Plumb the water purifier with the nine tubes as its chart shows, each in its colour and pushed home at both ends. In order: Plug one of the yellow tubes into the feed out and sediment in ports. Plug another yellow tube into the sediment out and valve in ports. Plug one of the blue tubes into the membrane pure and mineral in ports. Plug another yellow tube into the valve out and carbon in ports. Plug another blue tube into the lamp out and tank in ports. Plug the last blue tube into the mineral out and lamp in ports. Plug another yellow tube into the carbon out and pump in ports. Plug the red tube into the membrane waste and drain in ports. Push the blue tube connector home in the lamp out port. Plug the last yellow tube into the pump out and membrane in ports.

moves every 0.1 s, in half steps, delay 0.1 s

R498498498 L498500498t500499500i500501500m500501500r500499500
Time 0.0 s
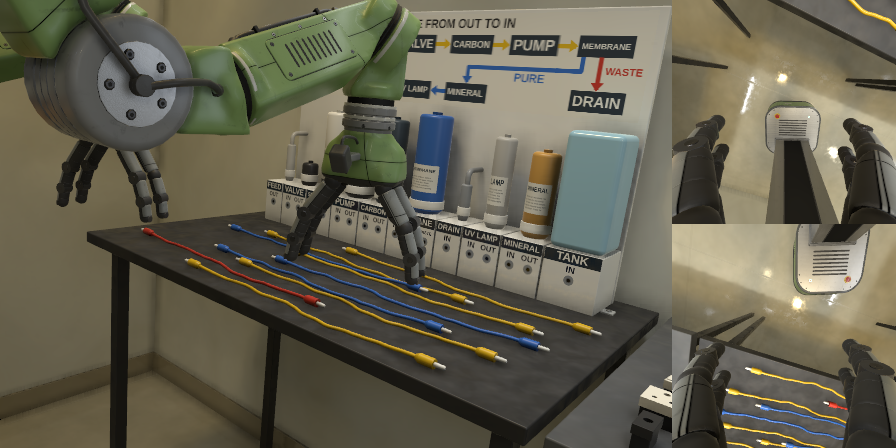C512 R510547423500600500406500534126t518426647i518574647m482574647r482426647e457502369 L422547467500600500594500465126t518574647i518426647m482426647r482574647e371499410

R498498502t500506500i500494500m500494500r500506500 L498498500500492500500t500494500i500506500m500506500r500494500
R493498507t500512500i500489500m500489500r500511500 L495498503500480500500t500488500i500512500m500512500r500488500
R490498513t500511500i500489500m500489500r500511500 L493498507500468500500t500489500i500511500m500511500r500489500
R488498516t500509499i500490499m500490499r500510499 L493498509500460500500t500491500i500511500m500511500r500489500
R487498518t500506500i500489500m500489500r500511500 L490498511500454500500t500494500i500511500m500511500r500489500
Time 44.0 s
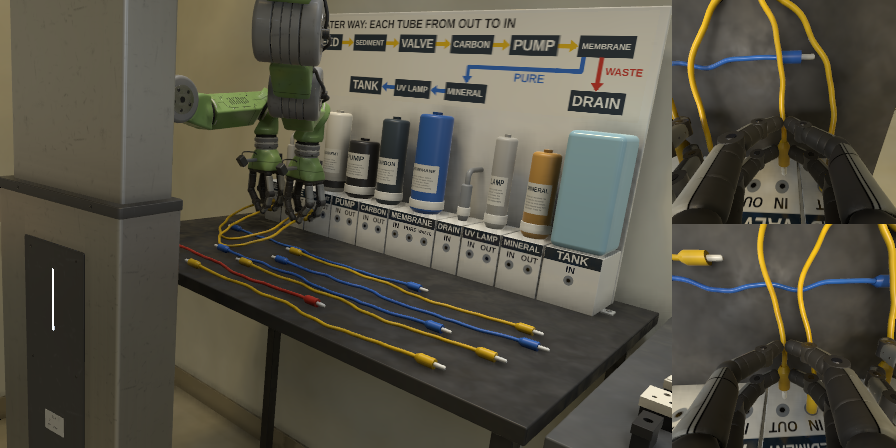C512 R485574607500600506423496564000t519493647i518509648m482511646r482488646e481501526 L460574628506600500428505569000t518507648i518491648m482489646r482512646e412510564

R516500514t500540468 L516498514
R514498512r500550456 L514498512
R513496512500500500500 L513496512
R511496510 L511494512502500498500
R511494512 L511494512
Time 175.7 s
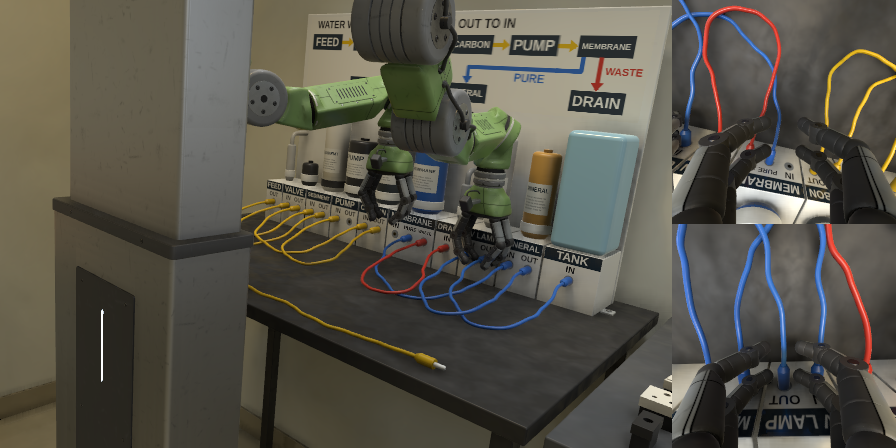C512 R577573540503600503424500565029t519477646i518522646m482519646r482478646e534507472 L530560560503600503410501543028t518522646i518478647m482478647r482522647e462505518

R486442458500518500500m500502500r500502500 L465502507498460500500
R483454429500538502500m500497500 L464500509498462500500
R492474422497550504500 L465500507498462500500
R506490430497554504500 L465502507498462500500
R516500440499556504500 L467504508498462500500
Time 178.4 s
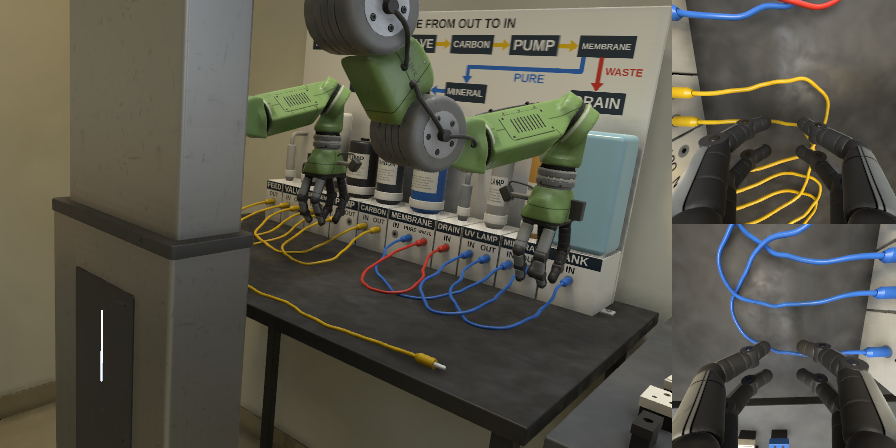C512 R590566492498600502566500575028t519478646i518522647m482522647r482478647e527510448 L497566570503600498436501423028t518522647i518478647m482478647r482522647e446511512

hold
B497501500
B489502500
B477504500
B465507500
B454509500
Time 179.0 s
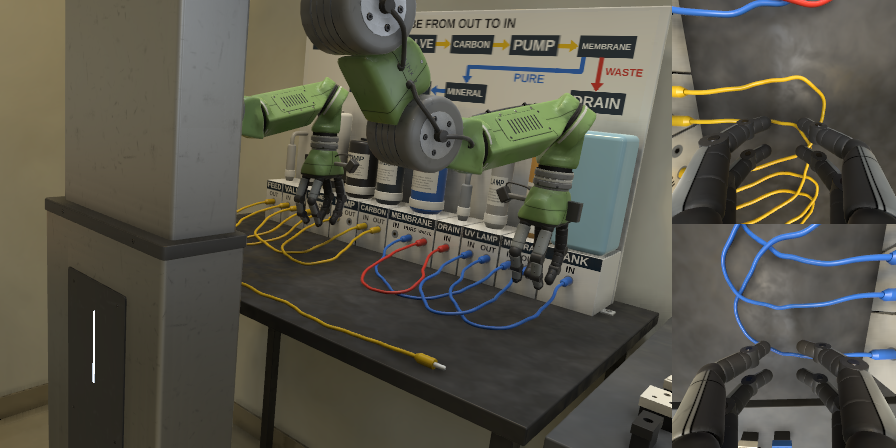C512 R587566490498600501566501575028t519478646i518522647m482522647r482478647e523510445 L495567568502600498436500423028t518522646i518478647m482478647r482522647e442511509

B445511500
B439512500
B436513500
B435513500
B437512500
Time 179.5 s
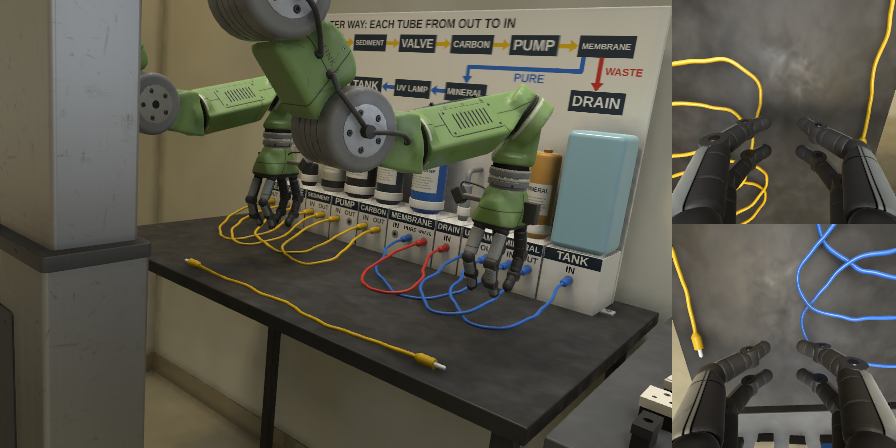C512 R562565471498600502566500575028t519478646i518522647m482522647r482478647e500510427 L470566548503600499436501423028t518522646i518478647m482478647r482522647e419511491

B441511500
B447510500
B456509500
B466507500
B478505500
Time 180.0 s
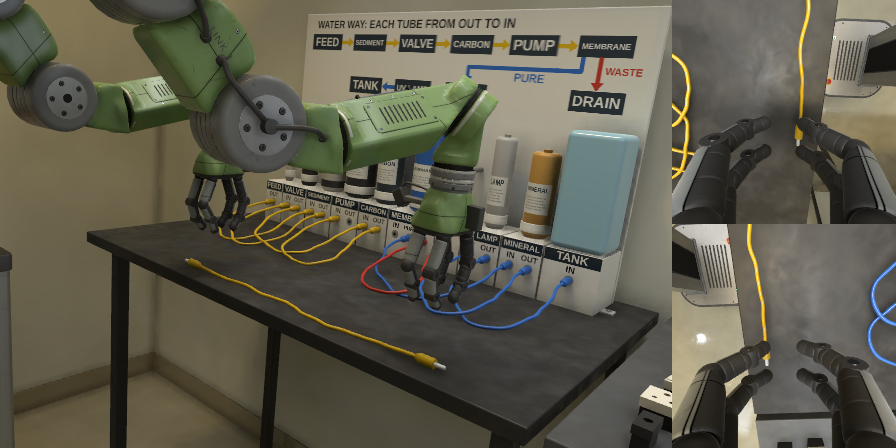C512 R539565452499600502566499575028t519478646i518522647m482522647r482478647e476510409 L446566530503600499436501423028t518522647i518478647m482478647r482522647e395511472

B490502500
hold
hold
L504502501
hold
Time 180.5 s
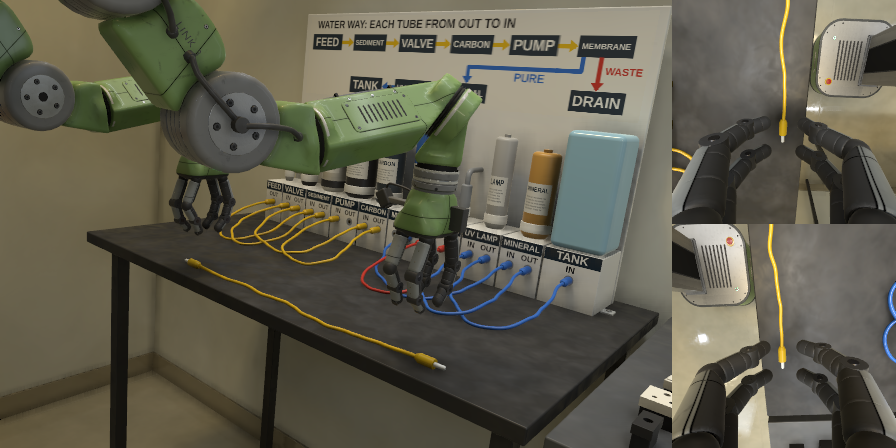C512 R534566449499600502566500575028t519478646i518522647m482522647r482478647e472510405 L442566526503600498436501423028t518522647i518478647m482478647r482522647e391511469

hold
hold
hold
hold
hold
